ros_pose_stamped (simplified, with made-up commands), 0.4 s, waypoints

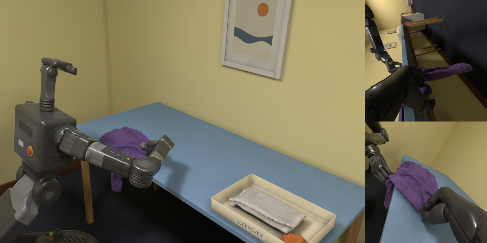R 491 -204 803, 0 34 -94, 43 85 31, 0, tips 14 39 125, 22 48 125, 2 48 126, -13 47 121, -28 49 109. L 387 32 706, 87 0 -50, 0 100 1, 52, tips 15 -13 125, 21 -80 125, 4 -81 126, -13 -81 122, -27 -83 109. Base. Camera -558 -1467 1721, 66 64 -40, 71 -71 3
right_pose: {position: {x: 0.4909, y: -0.2043, z: 0.8029}, orientation: {x: -0.216, y: -0.961, z: -0.169, w: 0.040}}
right_gripper: {position: 0.0000}
right_thumb: {thumb_x: 0.0137, thumb_y: 0.0388, thumb_z: 0.1249}
right_index: {index_x: 0.0220, index_y: 0.0483, index_z: 0.1250}
right_middle: {middle_x: 0.0018, middle_y: 0.0484, middle_z: 0.1260}
right_ring: {ring_x: -0.0129, ring_y: 0.0472, ring_z: 0.1214}
right_little: {little_x: -0.0280, little_y: 0.0489, little_z: 0.1093}
left_pose: {position: {x: 0.3875, y: 0.0325, z: 0.7060}, orientation: {x: 0.002, y: 0.866, z: 0.002, w: 0.501}}
left_gripper: {position: 0.0519}
left_thumb: {thumb_x: 0.0153, thumb_y: -0.0135, thumb_z: 0.1245}
left_index: {index_x: 0.0209, index_y: -0.0799, index_z: 0.1255}
left_middle: {middle_x: 0.0041, middle_y: -0.0808, middle_z: 0.1255}
left_ring: {ring_x: -0.0127, ring_y: -0.0812, ring_z: 0.1220}
left_little: {little_x: -0.0274, little_y: -0.0826, little_z: 0.1090}
base: {forward: 0.0000, left: 0.0000, turn_left: 0.000}

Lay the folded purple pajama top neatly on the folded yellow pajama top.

right_pose: {position: {x: 0.4911, y: -0.2045, z: 0.8028}, orientation: {x: -0.212, y: -0.961, z: -0.172, w: 0.038}}
right_thumb: {thumb_x: 0.0192, thumb_y: 0.0724, thumb_z: 0.1086}
right_index: {index_x: 0.0185, index_y: 0.0304, index_z: 0.1163}
right_middle: {middle_x: 0.0047, middle_y: 0.0383, middle_z: 0.1205}
right_ring: {ring_x: -0.0129, ring_y: 0.0478, ring_z: 0.1214}
right_little: {little_x: -0.0279, little_y: 0.0496, little_z: 0.1093}
left_pose: {position: {x: 0.3883, y: 0.0331, z: 0.7071}, orientation: {x: -0.001, y: 0.870, z: 0.002, w: 0.493}}
left_gripper: {position: 0.0378}
left_thumb: {thumb_x: 0.0154, thumb_y: -0.0204, thumb_z: 0.1246}
left_index: {index_x: 0.0209, index_y: -0.0716, index_z: 0.1255}
left_middle: {middle_x: 0.0042, middle_y: -0.0721, middle_z: 0.1255}
left_ring: {ring_x: -0.0127, ring_y: -0.0716, ring_z: 0.1220}
left_little: {little_x: -0.0278, little_y: -0.0708, little_z: 0.1088}
base: {forward: 0.0002, left: -0.0001, turn_left: 0.000}
